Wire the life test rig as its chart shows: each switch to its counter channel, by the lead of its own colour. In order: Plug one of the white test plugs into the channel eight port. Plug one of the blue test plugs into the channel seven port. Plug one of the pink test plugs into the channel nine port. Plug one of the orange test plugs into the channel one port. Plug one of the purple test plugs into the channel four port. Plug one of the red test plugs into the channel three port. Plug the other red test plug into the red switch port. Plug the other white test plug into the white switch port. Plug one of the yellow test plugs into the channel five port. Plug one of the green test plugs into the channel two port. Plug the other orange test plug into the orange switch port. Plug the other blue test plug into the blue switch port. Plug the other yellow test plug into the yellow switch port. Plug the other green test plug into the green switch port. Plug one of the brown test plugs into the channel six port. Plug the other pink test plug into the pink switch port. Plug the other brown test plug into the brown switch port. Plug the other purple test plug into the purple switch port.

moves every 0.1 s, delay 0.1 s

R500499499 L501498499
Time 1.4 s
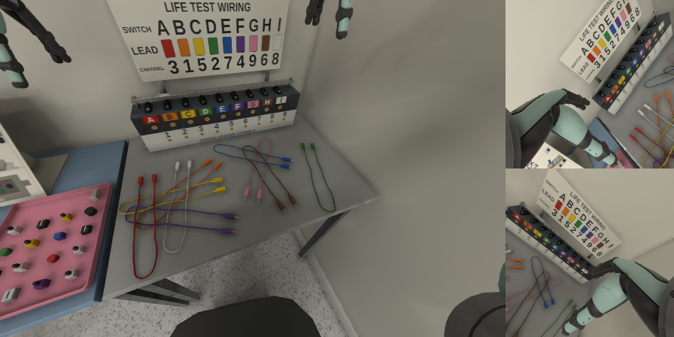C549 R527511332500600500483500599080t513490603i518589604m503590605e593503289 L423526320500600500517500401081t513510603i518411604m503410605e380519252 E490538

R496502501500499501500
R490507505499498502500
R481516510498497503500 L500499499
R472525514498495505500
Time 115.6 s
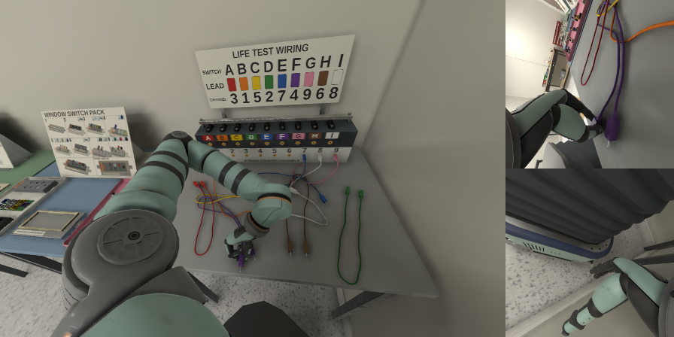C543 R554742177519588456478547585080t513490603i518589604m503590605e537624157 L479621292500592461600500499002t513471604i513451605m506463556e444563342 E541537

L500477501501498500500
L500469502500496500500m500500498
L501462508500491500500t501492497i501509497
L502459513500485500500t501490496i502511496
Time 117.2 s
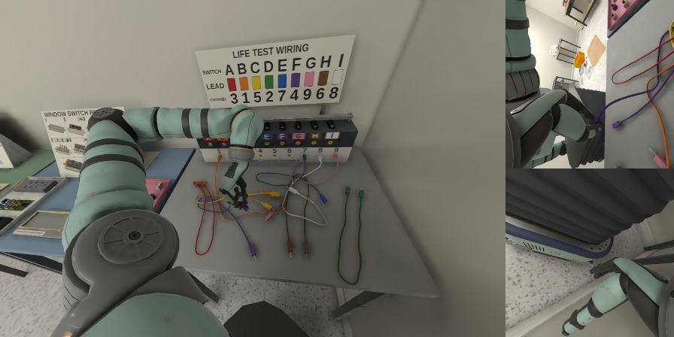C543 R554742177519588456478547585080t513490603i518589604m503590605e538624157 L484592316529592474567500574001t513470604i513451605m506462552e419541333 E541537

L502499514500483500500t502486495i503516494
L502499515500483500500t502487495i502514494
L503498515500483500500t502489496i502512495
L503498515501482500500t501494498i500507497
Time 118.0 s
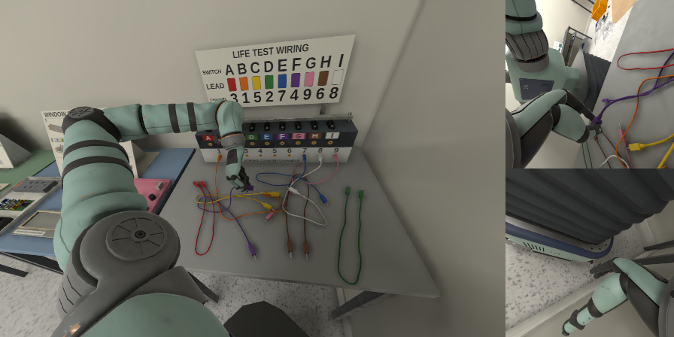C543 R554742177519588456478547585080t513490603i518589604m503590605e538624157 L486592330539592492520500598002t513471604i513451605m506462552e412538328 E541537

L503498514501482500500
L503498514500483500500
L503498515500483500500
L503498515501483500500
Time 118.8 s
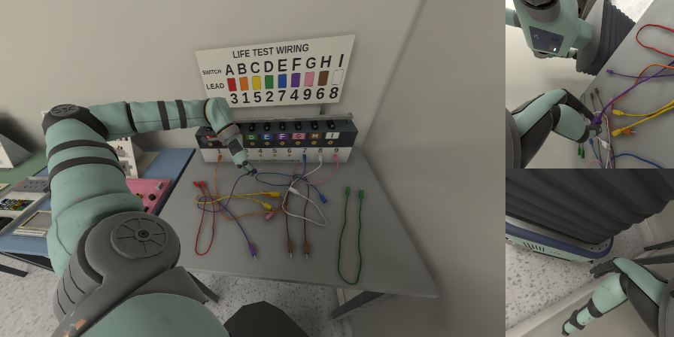C543 R554742177519588456478547585080t513490603i518589604m503590605e538624157 L489592345537592513467500594002t513471604i513451605m506462552e409535325 E541537

L503498515501482500500
L503497515500482500500
L503498514500483500500
L504498514501483500500
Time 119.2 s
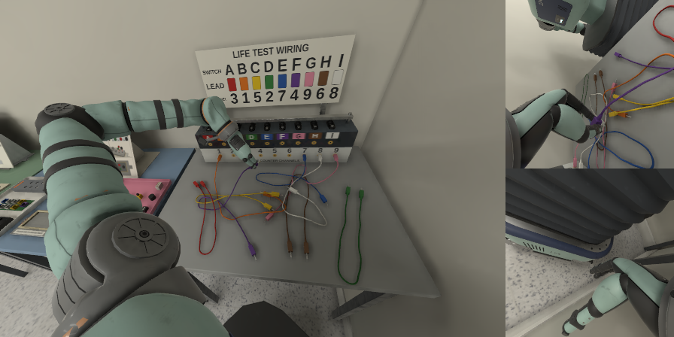C543 R554742177519588456478547585080t513490603i518589604m503590605e538624157 L491592353532592522443500582002t513471604i513451605m506462552e408534324 E541537

L504498515501482500500
L504498515501482499500t501492498i501508498
L503500514501483499500t502490497i502510497
L503501514501483500500t502488496i502512496
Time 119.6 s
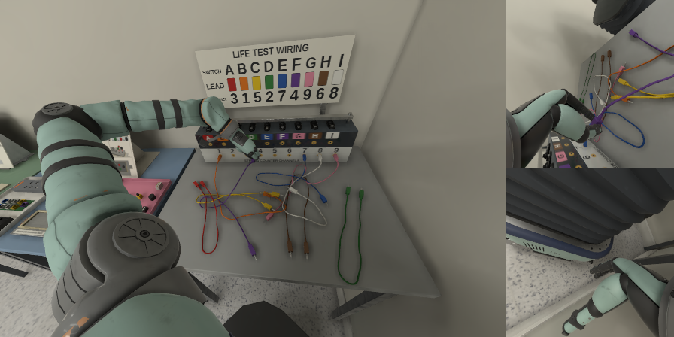C543 R554742177519588456478547585080t513490603i518589604m503590605e538624157 L492592360525592531423500564002t513471604i513451605m506462552e408533323 E541537

L504503515500483500500t502490497i502510496
L504506515500482500500t502488496i502512495
L504510515501482500500t501490497i501510497
L504514515501483500500t501488496i501512496
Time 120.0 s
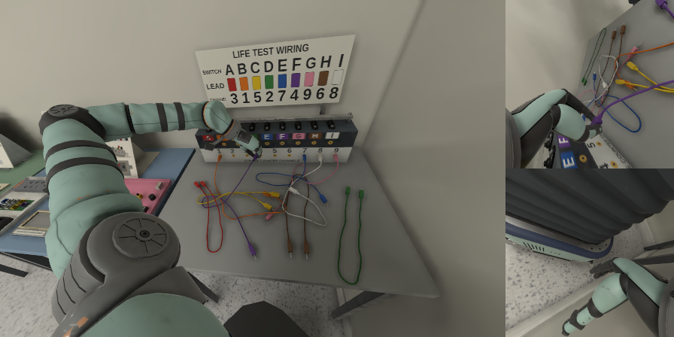C543 R554742177519588456478547585080t513490603i518589604m503590605e538624157 L493595368516592536409500541002t514471604i514451605m506462552e408535324 E541537

L504520515501483500500t501486495i502513495
L504525515501483500500t502485494i503516493
L503526515501486500500t502483493i503517492
L502524515501491500500
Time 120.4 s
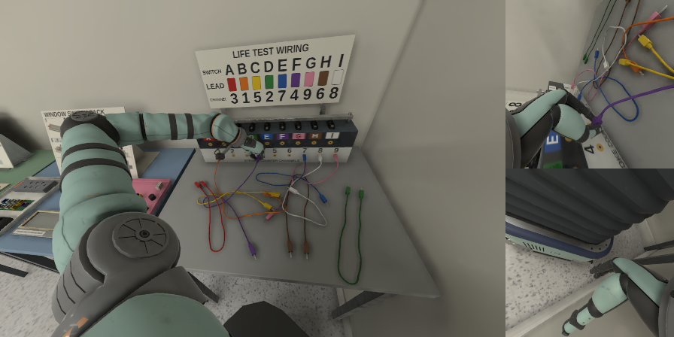C543 R554742177519588456478547585080t513490603i518589604m503590605e538624157 L495605375507592539401500517001t513471604i513452605m506462552e411540327 E541537

L502517511501495500500i503516493
L501510507
L500505504t502486495i503514495
L500502502t501491497i501508497
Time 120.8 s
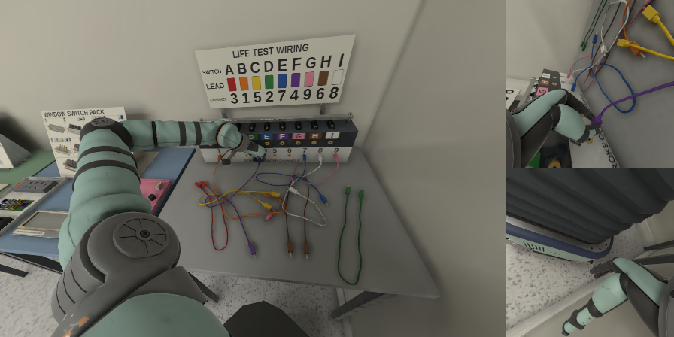C543 R554742177519588456478547585080t513490603i518589604m503590605e538624157 L496613380504592540401500511001t513470604i513451605m506462552e414545330 E541537

L500500501t501493498i501507498
hold
Lt501493498
hold
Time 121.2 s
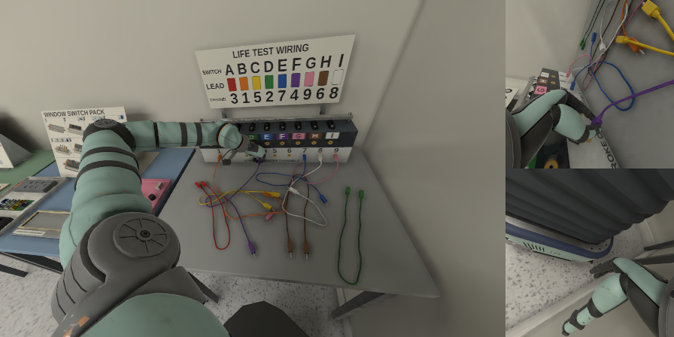C543 R554742177519588456478547585080t513490603i518589604m503590605e538624157 L496613381504592540401500511002t513471604i514451605m506462552e414546331 E541537

hold
hold
hold
hold
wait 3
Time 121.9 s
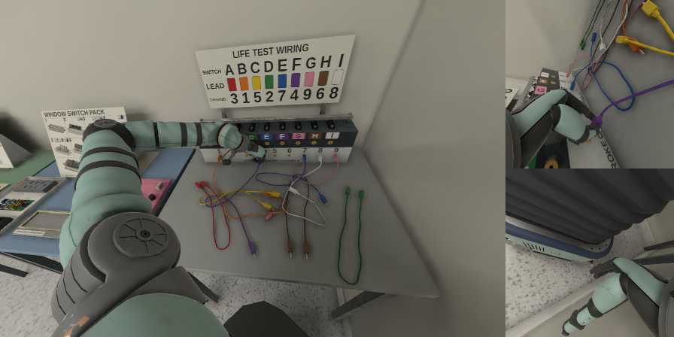C543 R554742177519588456478547585080t513490603i518589604m503590605e538624157 L496613381504592540401500511002t513471604i514451605m506462552e414546331 E541537

hold
hold
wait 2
L501498501498498500500
L502498503497497500500
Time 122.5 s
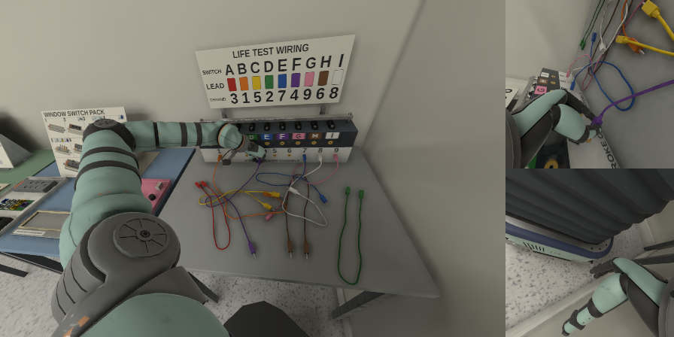C543 R554742177519588456478547585080t513490603i518589604m503590605e538624157 L496613381504592540401500510002t513471604i514451605m506462552e414546331 E541537

L503498503498498500500
L502498502499499501500
L501498502
L500498502
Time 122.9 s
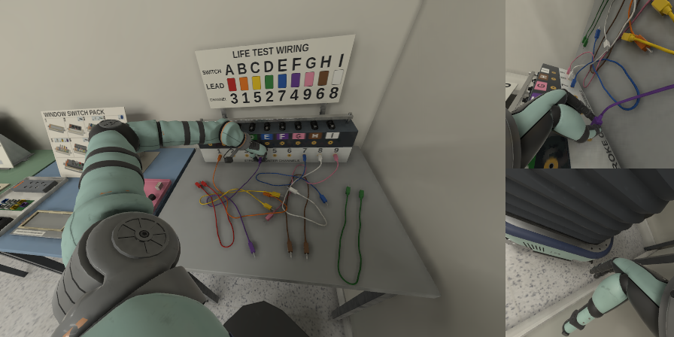C543 R554742177519588456478547585080t513490603i518589604m503590605e538624157 L496613383502593537400499508002t513471604i514451605m506462552e416547332 E541537

L500498503
L501498503
hold
Lt502492498i501508497
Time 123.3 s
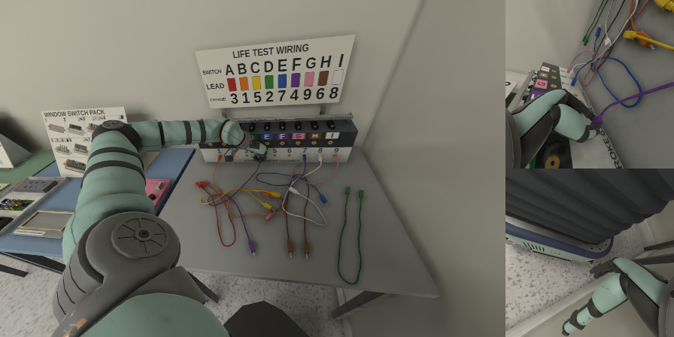C543 R554742177519588456478547585080t513490603i518589604m503590605e538624157 L497613384502593537400499508002t514471604i514451605m506462552e416548333 E541537

Lt502490497i501510496
Lt501488496i501512495
Lt501486495i501513495
Lt501484494i502514494
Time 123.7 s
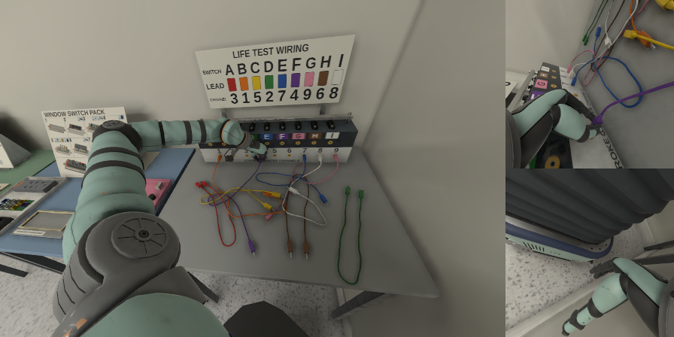C543 R554742177519588456478547585080t513490603i518589604m503590605e538624157 L497613384502593537400499508002t514471604i513452605m506462552e417548333 E541537

L499498500t503473487i505524487m500501501
L498498500500502500500t505465479i508533479
L498498503t505464478i508533478
L499499506500501500500
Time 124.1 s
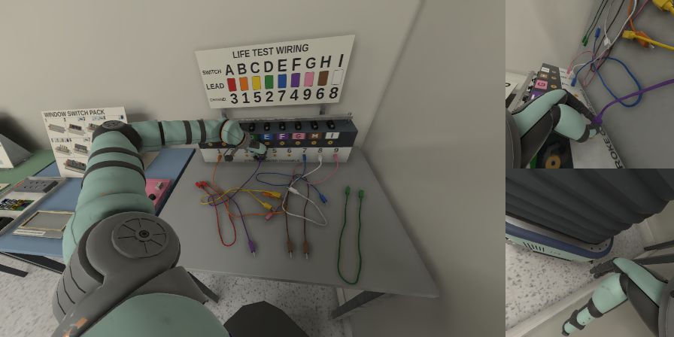C543 R554742177519588456478547585080t513490603i518589604m503590605e538624157 L497613384503593536400499509000t514470604i513452605m506463553e416548333 E541537

L499499508m500499500
L498500508t504466479i508534477
L498500510
L498500512
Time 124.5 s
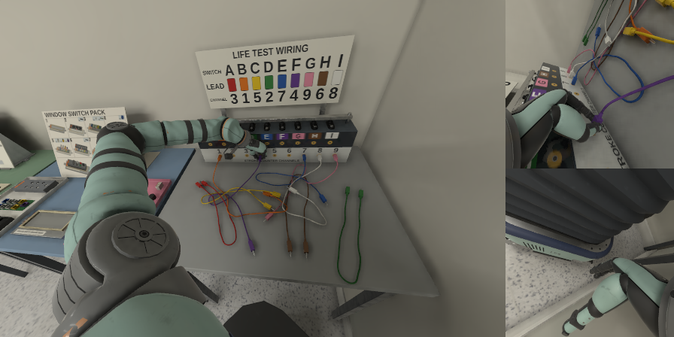C543 R554742178518588456478547585080t513490603i518589604m503590605e538624158 L496613387503593536401499510000t515469603i514452605m506462553e417550334 E541537

L498500512
hold
L499500506
L500499503
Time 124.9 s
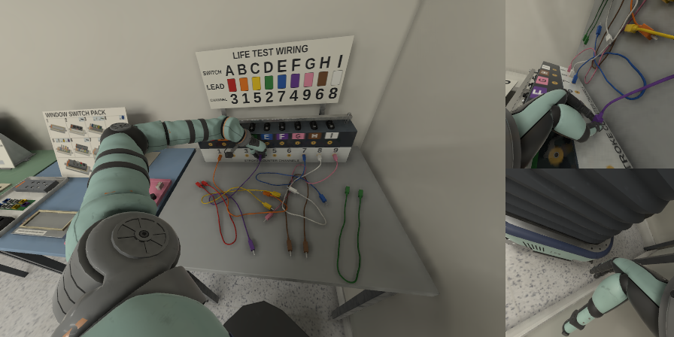C543 R554742178518588456478547585080t513490603i518589604m503590605e538624158 L497613389503593536401499510000t516469603i514452605m506462553e418551335 E541537

L500498502
hold
hold
L500498502
L500498500
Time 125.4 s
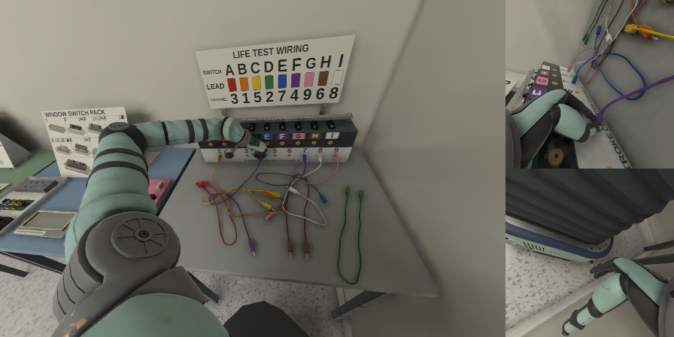C543 R554742177519588456478547585080t513490603i518589604m503590605e538624158 L497613388503593536401499510000t516469603i514452605m506462553e418550334 E541537

L500498497500500500500
hold
Lt503473487i506527485
Lt501490497i502510497
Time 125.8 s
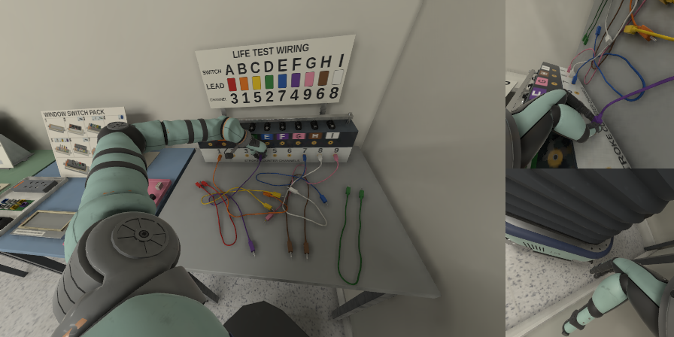C543 R554742177519588456478547585080t513490603i518589604m503590605e538624157 L497613387503593536401499510000t514469603i514452605m506462553e418550333 E541537

Lt500501500i500499500
Li500499500
Lt501501499i500499499
Lt501501499i500498499
Lt501503500i500497500
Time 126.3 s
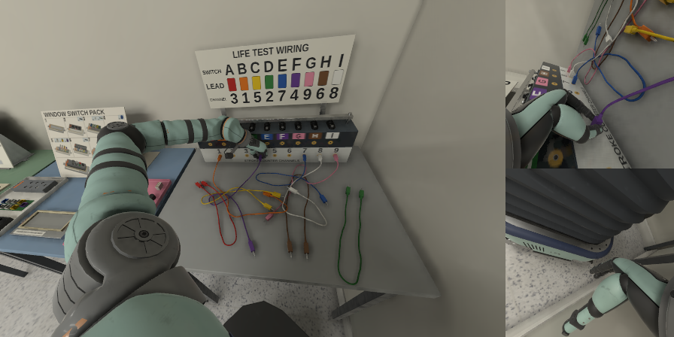C543 R554742177519588456478547585080t513490603i518589604m503590605e538624157 L497613387503593536401499510004t514472604i513449605m506462553e418549333 E541537

Lt500503500i500497500
L500497497i500499500
L499489493t499502500i500499500m500501504
L498480487t498501501i499499501m500502506
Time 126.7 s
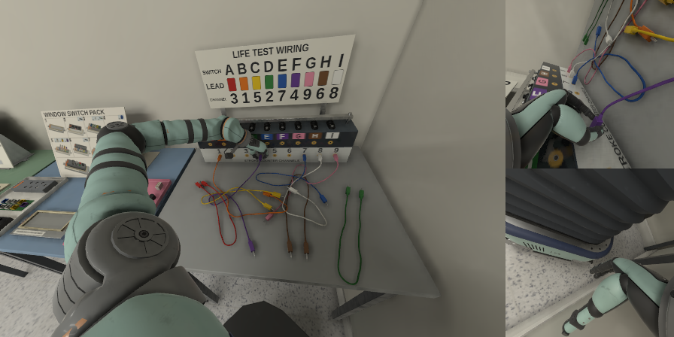C543 R554742177519588456478547585080t513490603i518589604m503590605e538624157 L497613386503593536401499510008t515475604i514447605m506462553e418549333 E541537

L497476478t498501501m499501506
L497475470m499500505
L497475466
L497477464
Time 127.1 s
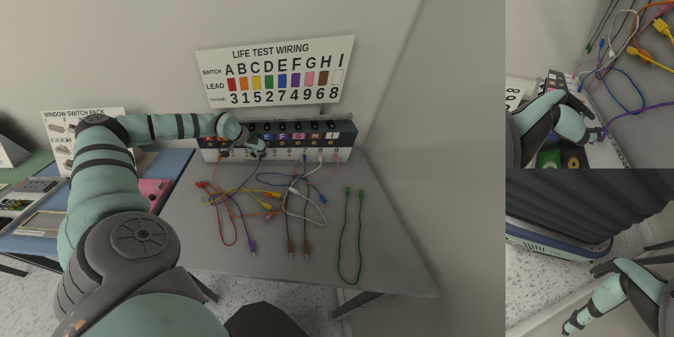C543 R554742177519588456478547585080t513490603i518589604m503590605e538624157 L496604378503593537401499510009t513476604i513445606m505463560e413541329 E541537

L496478464m500500502
L496479466
L498485476
L499491486
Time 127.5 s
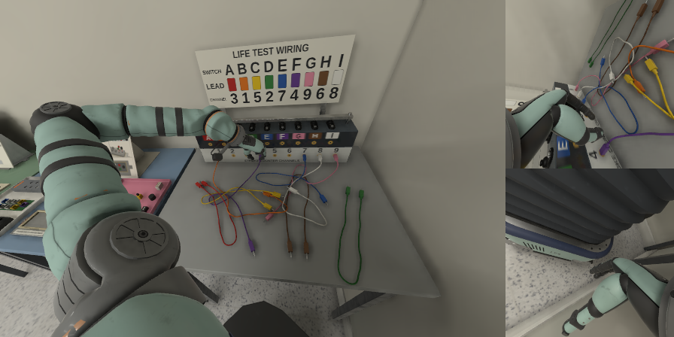C543 R554742177519588456478547585080t513490603i518589604m503590605e538624157 L494595363503593537401499510010t513476605i513445606m505463562e407532322 E541537

hold
L500498498
hold
hold
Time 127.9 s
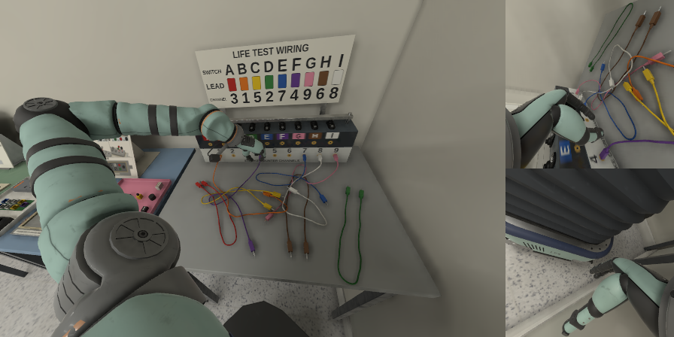C543 R554742177519588456478547585080t513490603i518589604m503590605e538624157 L494593360503593536401499510010t513476605i513445606m505463562e406530320 E541537

hold
hold
L500498498
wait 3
L500497498
L500497496499501498500
L501496493498501496500
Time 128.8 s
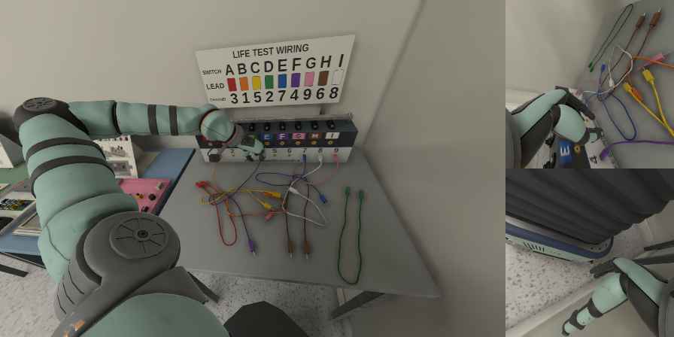C543 R554742177519588456478547585080t513490603i518589604m503590605e538624157 L494593359503593536401500510009t513476605i513445606m505463562e406530320 E541537

L502494491497501494500
L501492491496501492500
L501490492496500490500
L501488494497498488500
